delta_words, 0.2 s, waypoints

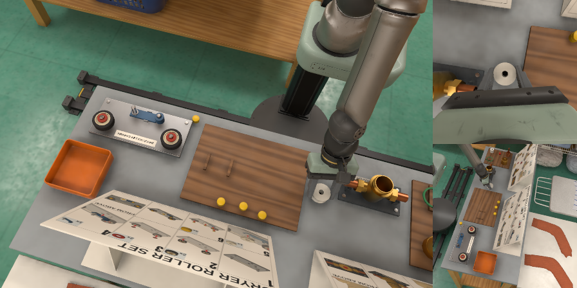R 299 822 256, -2 91 -42, -100 0 5, 46. Camera 843, 3 90 43, 100 -3 0

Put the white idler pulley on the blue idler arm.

R left 35 up 60 away 16 tipaway 0 close 13
